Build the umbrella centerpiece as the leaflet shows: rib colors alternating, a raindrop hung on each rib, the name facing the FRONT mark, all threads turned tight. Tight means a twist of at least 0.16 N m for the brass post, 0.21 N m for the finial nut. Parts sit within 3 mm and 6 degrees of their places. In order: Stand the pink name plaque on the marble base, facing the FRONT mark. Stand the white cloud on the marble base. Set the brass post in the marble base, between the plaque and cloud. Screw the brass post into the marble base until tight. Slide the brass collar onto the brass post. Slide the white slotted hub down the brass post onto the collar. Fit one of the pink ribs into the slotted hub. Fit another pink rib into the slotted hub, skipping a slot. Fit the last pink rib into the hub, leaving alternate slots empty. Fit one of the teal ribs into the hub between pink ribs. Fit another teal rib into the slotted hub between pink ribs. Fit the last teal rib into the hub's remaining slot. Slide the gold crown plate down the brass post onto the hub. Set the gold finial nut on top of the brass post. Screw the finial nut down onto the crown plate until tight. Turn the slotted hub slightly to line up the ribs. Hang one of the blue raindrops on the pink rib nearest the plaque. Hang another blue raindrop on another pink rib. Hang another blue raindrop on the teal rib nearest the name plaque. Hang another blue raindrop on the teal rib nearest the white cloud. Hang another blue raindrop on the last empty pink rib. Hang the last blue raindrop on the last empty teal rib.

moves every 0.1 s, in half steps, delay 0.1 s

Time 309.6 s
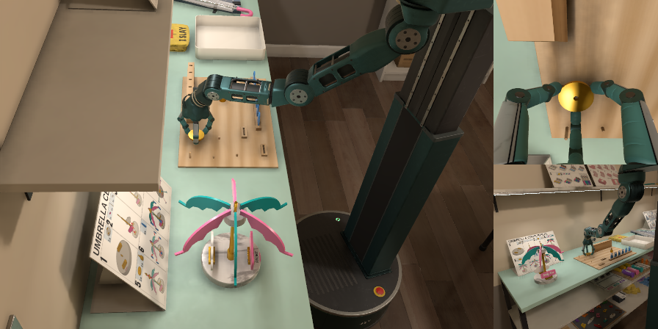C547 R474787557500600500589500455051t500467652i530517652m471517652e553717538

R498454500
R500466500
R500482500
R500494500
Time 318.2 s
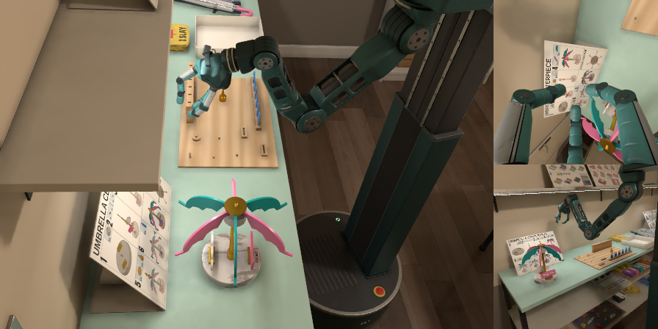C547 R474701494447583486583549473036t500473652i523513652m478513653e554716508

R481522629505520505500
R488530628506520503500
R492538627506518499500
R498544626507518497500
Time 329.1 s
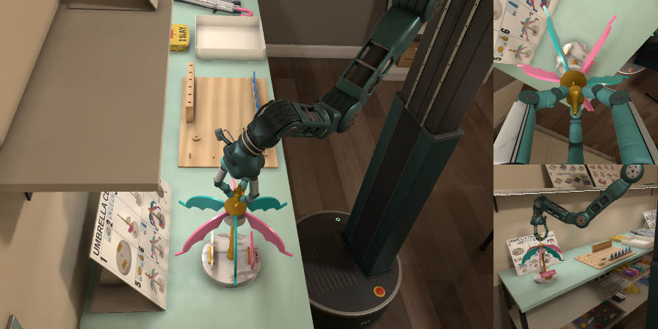C547 R508719434499600500599501514022t500480652i517510652m484509652e568690480

Ri491492495m510492495
R500500502t500508497i491492495m510492495
Ri491492495m510492495
R496508499502500500500i491492495m510492494
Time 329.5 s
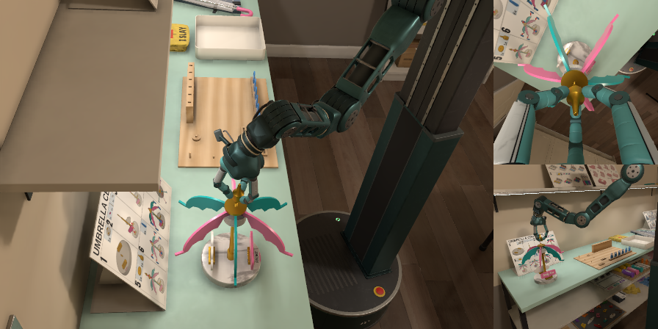C547 R508719434498600500599502514022t500480652i517510652m484509652e568689480

R494516499i491492495m510492494
R496520499502500500500i491492495m510492494
R498520502i491492495m510492495
R500518500i491492495m510492495
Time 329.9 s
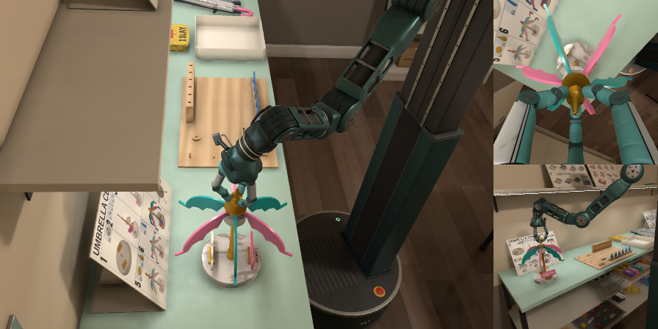C547 R507723434498600501599501514022t500480652i517510652m484509652e568690480

R500514500i491492495m510492495
R500512500i491492495m510492494
R500512500i491492495m510492494
Ri491492495m510492494
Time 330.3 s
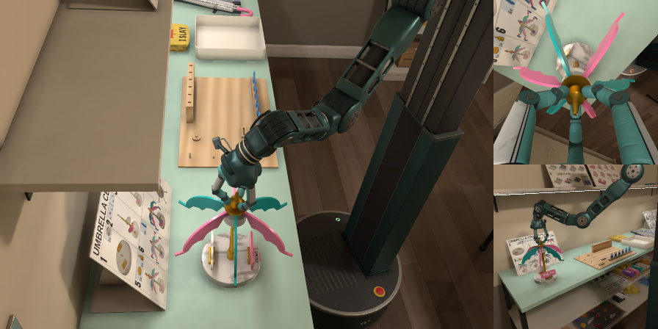C547 R507725434498600501599502514022t500480652i517510652m484509652e568690480

R500504500i490492495m510492495
Rt500510496i489491494m511491494
Rt500509496i490492494m510492494
R500502500500504498500t500511495i487490493m513490493
R500502500500536498500t500512494i486490492m514490492
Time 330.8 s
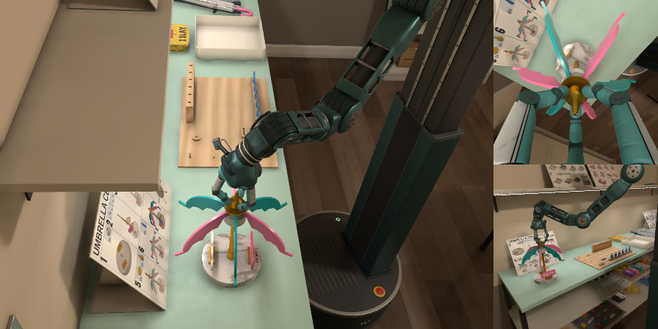C547 R507726434498600501599502514022t500480652i517510652m484509652e568691480

R498504498500576498500i487490492m514490492
R498504498500600500500t500510495i488491493m512491493
R500502498500604500500t500511495i487490493m513490492
R498502498502596500500i487490493m513490492
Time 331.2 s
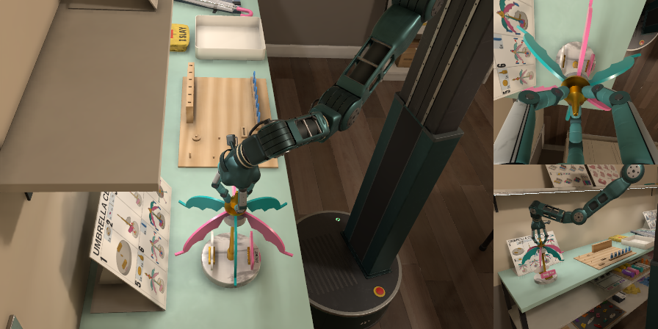C547 R507726434500600501593501463021t500480651i517510652m485509652e566685475

R498502500502588500500i487490493m513490493
R498502500502572500500i487490493m513490493
R500502500500542500500i487490493m513490493
R500502500i487490493m513490493
